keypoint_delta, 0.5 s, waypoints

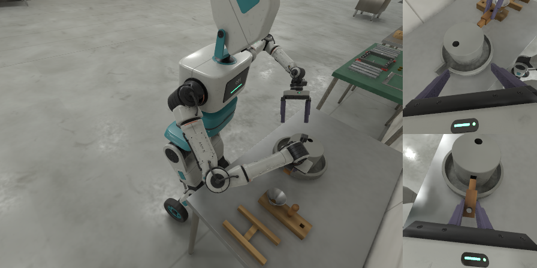R 481 740 584, 37 84 40, 74 0 -67, 31. L 579 696 873, 5 79 -61, -100 0 -9, 128. Base. Camera 1599, 6 69 72, 100 -8 0

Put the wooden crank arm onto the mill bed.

R507505505522499479475499521 L500500500 B500500500
